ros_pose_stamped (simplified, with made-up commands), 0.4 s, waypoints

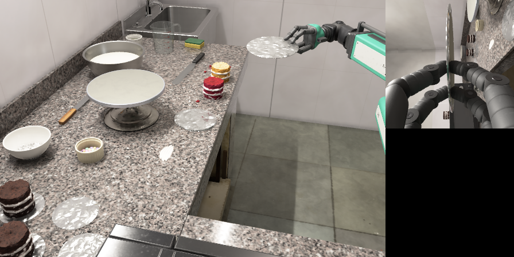R 472 -262 1112, 73 68 0, 0 0 -100, 0, tips 19 -6 146, 18 5 146, -18 6 145, -18 -6 146. Camera 473 1172 1632, 21 -81 -55, -97 -25 0
pose: {position: {x: 0.4720, y: -0.2620, z: 1.1118}, orientation: {x: -0.650, y: 0.281, z: -0.281, w: 0.648}}
gripper: {position: 0.0000}
thumb: {thumb_x: 0.0189, thumb_y: -0.0064, thumb_z: 0.1455}
index: {index_x: 0.0184, index_y: 0.0053, index_z: 0.1457}
middle: {middle_x: -0.0184, middle_y: 0.0062, middle_z: 0.1447}
ring: {ring_x: -0.0184, ring_y: -0.0056, ring_z: 0.1461}

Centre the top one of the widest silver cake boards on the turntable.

pose: {position: {x: 0.5107, y: -0.2520, z: 1.1118}, orientation: {x: -0.649, y: 0.283, z: -0.282, w: 0.647}}
gripper: {position: 0.0003}
thumb: {thumb_x: 0.0192, thumb_y: 0.0163, thumb_z: 0.1307}
index: {index_x: 0.0174, index_y: -0.0219, index_z: 0.1297}
middle: {middle_x: -0.0194, middle_y: -0.0178, middle_z: 0.1317}
ring: {ring_x: -0.0184, ring_y: 0.0257, ring_z: 0.1256}
